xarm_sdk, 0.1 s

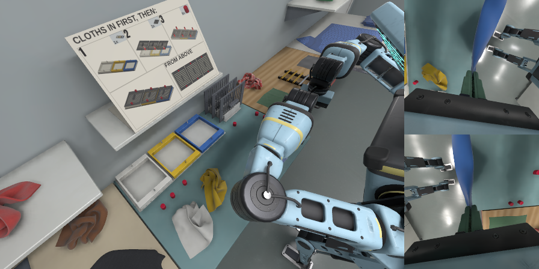R 391 -81 254, -1 -1 -100, 99 13 -1, 2. L 382 134 255, -1 1 -100, -100 -10 1, 2. Base. Camera 282 596 821, 50 -42 -76, -71 -69 -9
right.set_servo_cartesian([391.3, -80.7, 254.4, -179.6, 0.3, 97.5])
right.set_gripper_position(18)
left.set_servo_cartesian([381.8, 133.6, 254.6, 179.6, 0.5, -84.5])
left.set_gripper_position(18)
base.move(0.0, 0.0, 0.0)

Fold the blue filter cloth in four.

right.set_servo_cartesian([387.0, -72.3, 283.1, -179.6, 0.2, 94.0])
right.set_gripper_position(0)
left.set_servo_cartesian([380.3, 146.0, 281.8, 179.7, 0.5, -87.1])
left.set_gripper_position(0)
base.move(0.0, 0.2, 0.0)
